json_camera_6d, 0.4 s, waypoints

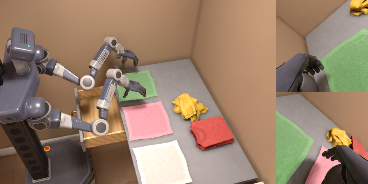R -24 16 1708, 0 68 73, 97 -17 16, 96, tips 15 -12 123, 21 104 125, 4 107 126, -13 107 121, -28 105 102. L -57 -180 1892, 0 68 73, -97 17 -16, 60, tips 15 -9 124, 21 -84 125, 4 -84 125, -12 -85 121, -28 -87 109. Base. Camera 2180, 0 -68 -73
{"right": {"position": [-0.024, 0.016, 1.708], "rotation": [-0.232, -0.709, 0.666, 0.973, -0.170, 0.158], "gripper": 0.096, "thumb": [0.015, -0.012, 0.123], "index": [0.021, 0.104, 0.125], "middle": [0.004, 0.107, 0.126], "ring": [-0.013, 0.107, 0.121], "little": [-0.028, 0.105, 0.102]}, "left": {"position": [-0.057, -0.180, 1.892], "rotation": [0.231, 0.709, -0.666, -0.973, 0.168, -0.159], "gripper": 0.060, "thumb": [0.015, -0.009, 0.124], "index": [0.021, -0.084, 0.125], "middle": [0.004, -0.084, 0.125], "ring": [-0.012, -0.085, 0.121], "little": [-0.028, -0.087, 0.109]}, "base": [0.000, 0.000, 0.000]}

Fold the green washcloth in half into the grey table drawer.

{"right": {"position": [-0.022, 0.016, 1.710], "rotation": [-0.233, -0.708, 0.667, 0.973, -0.169, 0.160], "gripper": 0.096, "thumb": [0.015, -0.012, 0.123], "index": [0.021, 0.106, 0.124], "middle": [0.004, 0.106, 0.126], "ring": [-0.013, 0.107, 0.121], "little": [-0.028, 0.105, 0.102]}, "left": {"position": [-0.055, -0.180, 1.895], "rotation": [0.232, 0.708, -0.667, -0.973, 0.166, -0.161], "gripper": 0.060, "thumb": [0.015, -0.009, 0.124], "index": [0.021, -0.084, 0.125], "middle": [0.004, -0.084, 0.125], "ring": [-0.012, -0.085, 0.121], "little": [-0.028, -0.087, 0.109]}, "base": [0.001, 0.000, 0.000]}
